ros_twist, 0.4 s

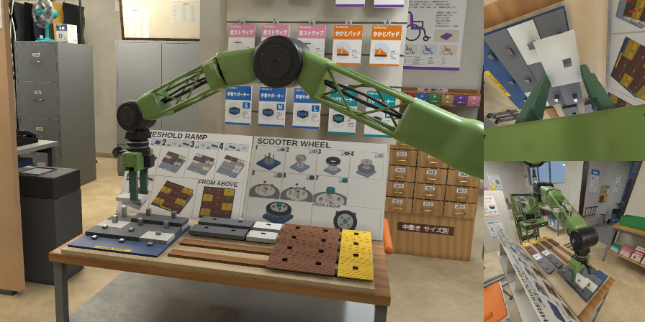R 1113 -177 99, -1 0 -100, 1 -100 0, 55. Base. Camera 491 1097 478, 23 -95 -19, -97 -24 3

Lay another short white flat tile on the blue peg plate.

twist: {linear: {x: 0.065, y: 0.010, z: -0.028}, angular: {x: 0.00, y: 0.00, z: 0.00}}
gripper: {position: 0.045}
cmd_vel: {linear: {x: 0.000, y: 0.000}, angular: {z: 0.000}}
